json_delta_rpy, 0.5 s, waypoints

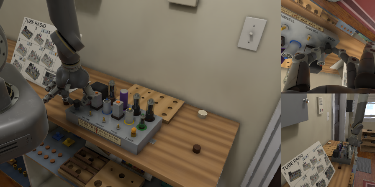R 371 260 92, 14 22 -97, -72 70 6, 21, tips 0 -23 175, 30 119 162, 0 21 177, -30 122 159. Base. Camera 53 -463 610, 57 63 -52, 77 -63 7

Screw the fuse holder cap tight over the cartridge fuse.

{"arm": {"position": {"x": -0.3, "y": 1.1, "z": 0.2}, "rotation": {"roll": 0.2, "pitch": -0.5, "yaw": -49.4}, "grip": 0.03, "thumb": {"thumb_x": 0.0, "thumb_y": 10.6, "thumb_z": -3.1}, "index": {"index_x": 0.0, "index_y": -9.3, "index_z": 7.1}, "middle": {"middle_x": 0.0, "middle_y": -18.7, "middle_z": -6.5}, "ring": {"ring_x": 0.0, "ring_y": -14.6, "ring_z": 10.3}}}
